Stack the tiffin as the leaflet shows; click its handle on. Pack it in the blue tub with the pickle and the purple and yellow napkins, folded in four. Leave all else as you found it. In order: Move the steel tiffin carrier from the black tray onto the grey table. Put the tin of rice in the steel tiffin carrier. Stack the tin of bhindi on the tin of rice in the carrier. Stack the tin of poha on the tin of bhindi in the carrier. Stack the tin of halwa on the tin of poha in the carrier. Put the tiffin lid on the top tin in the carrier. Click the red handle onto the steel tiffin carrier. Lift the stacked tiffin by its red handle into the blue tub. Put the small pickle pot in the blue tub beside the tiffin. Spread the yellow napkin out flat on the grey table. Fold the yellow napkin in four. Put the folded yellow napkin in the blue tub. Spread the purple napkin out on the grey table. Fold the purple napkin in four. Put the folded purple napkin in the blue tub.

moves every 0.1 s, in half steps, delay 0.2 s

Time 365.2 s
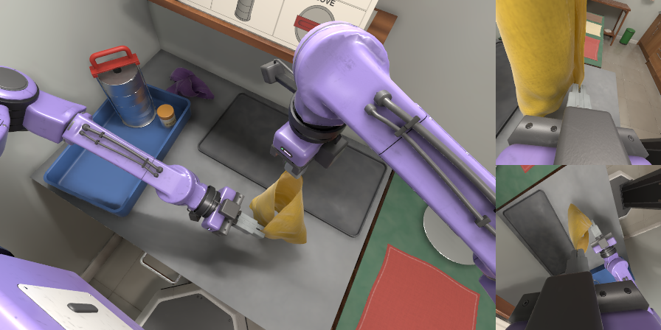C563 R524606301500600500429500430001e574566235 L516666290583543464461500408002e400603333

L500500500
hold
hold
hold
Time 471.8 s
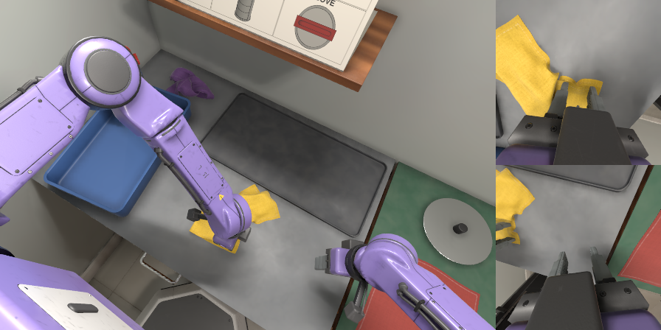C563 R555677273484598511598518487045e587581198 L499698296503600505458506410039e452579324

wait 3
L500502500
L500504500
hold
hold
L498504500500500500493
L500504502
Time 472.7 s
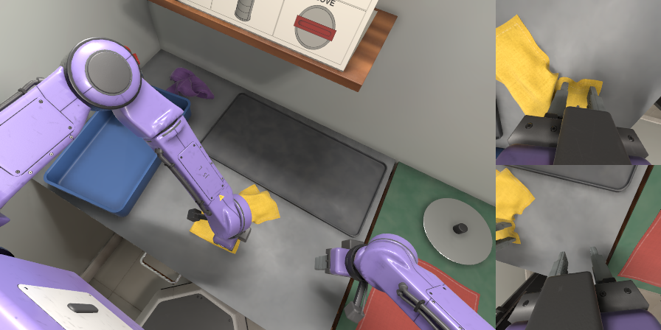C563 R555677273484598511598518487045e587581198 L499698296503600505458506410039e452580324

L501504504500500500493
hold
L501504504500500500496
L501504506
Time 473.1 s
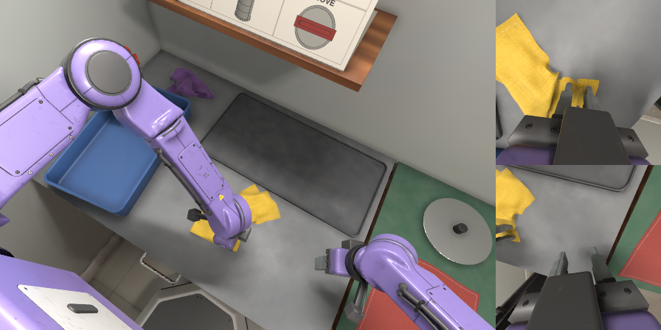C563 R555677273484598511598518487045e587581198 L499698296503600505458506410025e452580324

L501504506500500500493
L501504506
L501504506502500500495
L501504506
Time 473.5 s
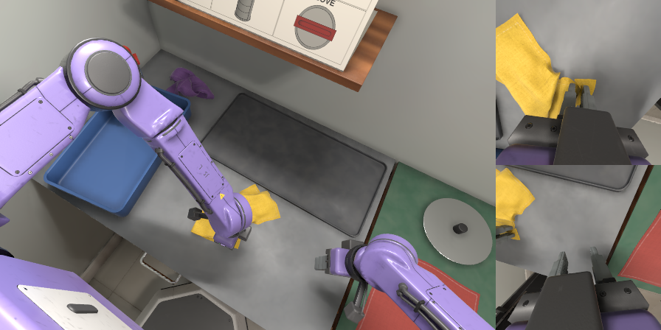C563 R555677273484598511598518487045e587581198 L499698297503600505458506410014e452580325

L501504506502500500497
L501504506
L501504506500500500497
L501504506
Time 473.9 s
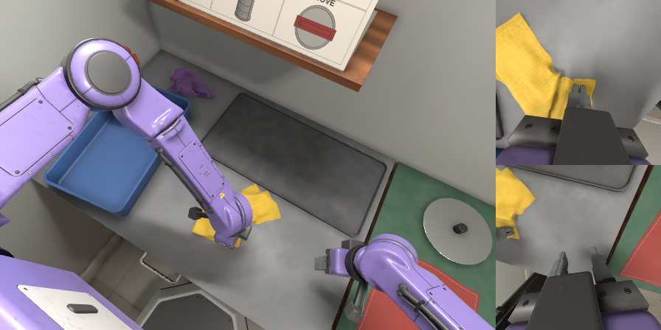C563 R555677273484598511598518487045e587581198 L499699297503600505458506410003e452580325

L501504506
L503504505
L503506505
hold
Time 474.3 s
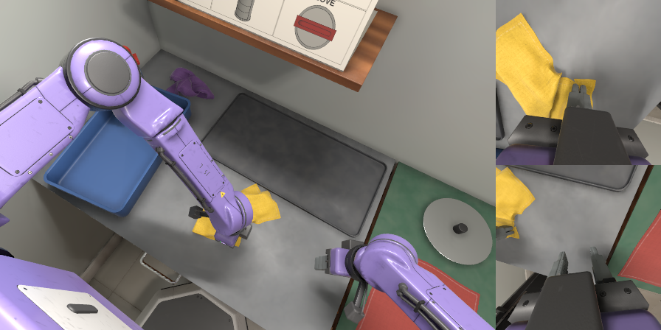C563 R555677273484598511598518487045e587581198 L500699298503600505458506410002e452580325

hold
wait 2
L499494502500498502500
L497482503499494502500
L495466503497488503500
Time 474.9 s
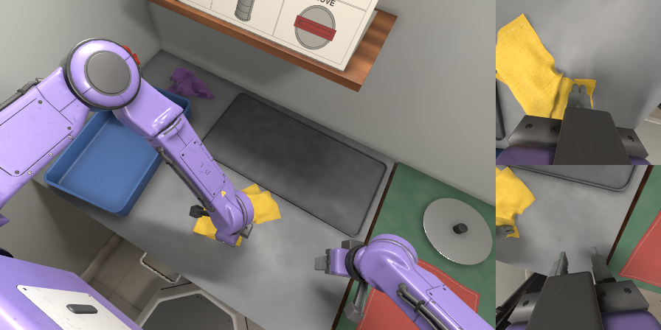C563 R555677273484598511598517487045e587581198 L500699298503600505458506410002e452580325

L493452504497482503500
L484446504497472503500
L479446507496464501500e472458511
L473448508496458501500e466456512
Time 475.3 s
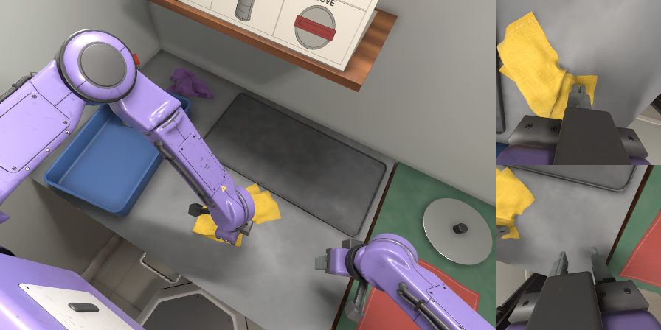C563 R555677274484598511598518487045e587581198 L499694299502600504463504407002e451576325

R498500500500498498497 L474450512496456501500e462460513
R489500505500490498500 L472454511496454501500
R479502507499482496500 L470458513496454501500
R467502510499472494500e498504533 L464464515496454501500
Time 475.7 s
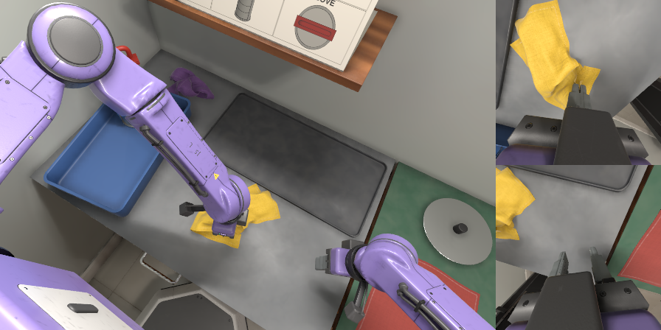C563 R555677273484598511598517487042e587581199 L496685300500600502484502401002e446569327

R458504512499464494500 L461470518498454500500
R452504514498458492500 L457476518500454500500
R448504514498456492500 L458478520500454500500
R450504516498456492500 L457478518500454502500e460472505
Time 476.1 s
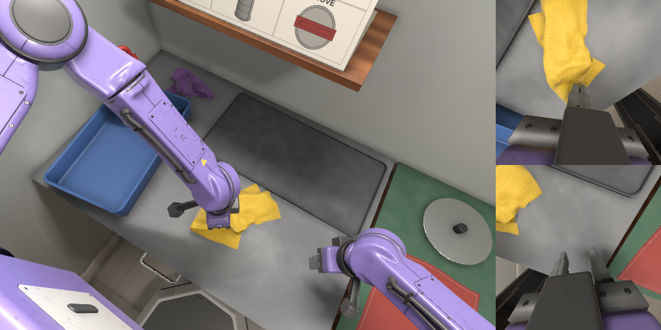C563 R550677275485599508599515500042e587581203 L490679302500600500510500401002e440562328

R450502516498456492500 L458478520500452502500e460474503
R450504516498456492500 L455482519500452502500
R450504516500456492497 L456486521500452500500
R449506518501458494500e484508553 L454492521500454500500
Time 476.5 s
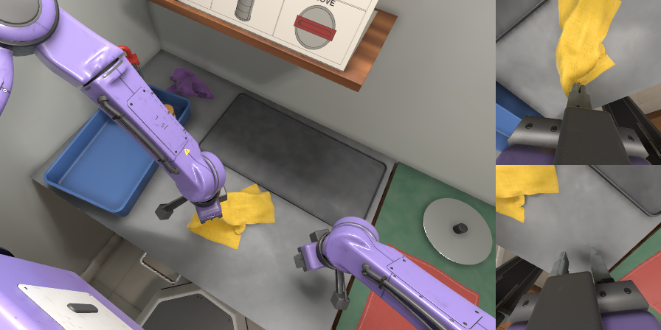C563 R542678277488599504596511525042e585581213 L483675306500600501536501407002e433557329

R449508518501460494500 L454498521500454500500
R447510519501462496500 L454502521500454500500e467486502
R445512521501464496500 L454502521500452500500e464490503
R445512521501466496500 L454502521500452500500
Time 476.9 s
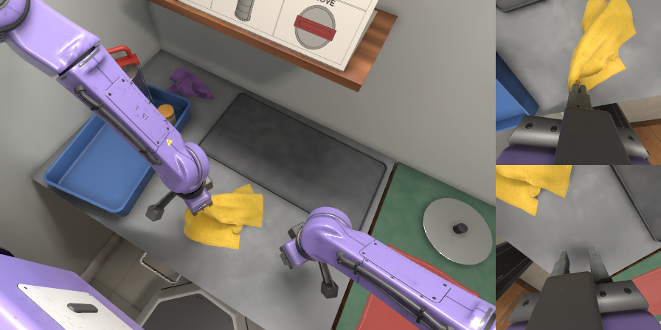C563 R534679280492600501588507548039e582581222 L476673309500600500560500420002e427553329

R445512521501464496500 L453504519500452500500
R445512521501464496500 L455510519500454502500
R446512523501464496500 L457516518500454502500
R446512523501464496500e465516550 L461520518500454502500e479506505
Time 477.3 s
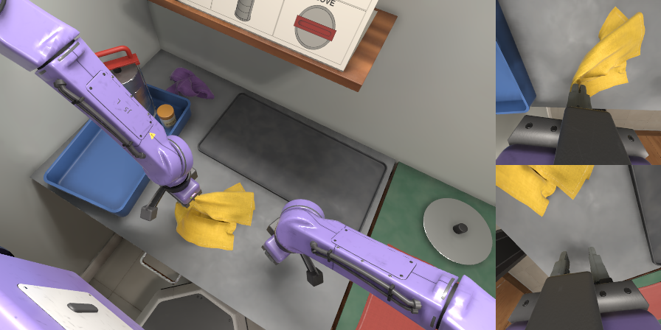C563 R526680283494600500578505563039e578583231 L469674312500600500577500436002e422551329

R445512521501464496500e464518548 L463522517500454500500
R445512521501464496500e462520546 L467520516500458500500
R448512523501466496500e461516544 L472516513502466500500
R453512519501470496500e462516540 L483510508502478500500
